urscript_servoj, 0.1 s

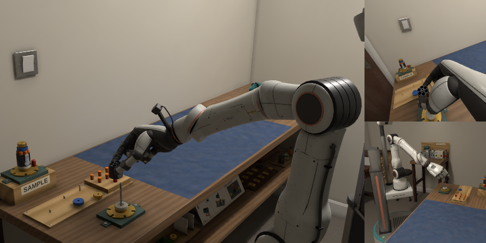R joints 60 -13 131 64 27 -32, 458 -378 163, 71 16 -69, 24 -97 2, 19, tips 21 38 176, 22 93 178, 10 63 90, -14 60 80, -31 59 73. Torso joints 337. Base. Camera 380 789 703, -9 -94 -33, -100 8 3
servoj([1.0414, -0.2320, 2.2802, 1.1084, 0.4772, -0.5526])
rq_move(219)
set_thumb([0.021, 0.038, 0.176])
set_index([0.022, 0.093, 0.178])
set_middle([0.010, 0.063, 0.090])
set_ring([-0.014, 0.060, 0.080])
set_little([-0.031, 0.059, 0.073])
set_torso([0.337])
set_base([0.000, 0.000, 0.0000])

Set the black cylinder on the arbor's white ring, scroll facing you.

servoj([1.0462, -0.2907, 2.3388, 1.0883, 0.4747, -0.5432])
rq_move(247)
set_thumb([0.022, 0.049, 0.173])
set_index([0.023, 0.082, 0.175])
set_middle([0.010, 0.064, 0.090])
set_ring([-0.015, 0.060, 0.080])
set_little([-0.030, 0.059, 0.073])
